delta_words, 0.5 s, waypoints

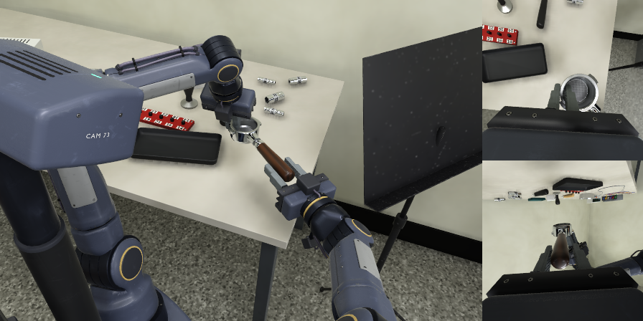R 105 577 638, -48 0 87, -87 -1 -48, 40. L 4 572 780, 12 93 35, 95 0 -31, 9. Base. Camera 761, 3 66 75, 100 -4 0

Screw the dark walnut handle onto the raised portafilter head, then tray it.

R left 1 near 1 tipaway 19 tipright 35 close 40 L up 1 tipaway 0 close 9 B500500500
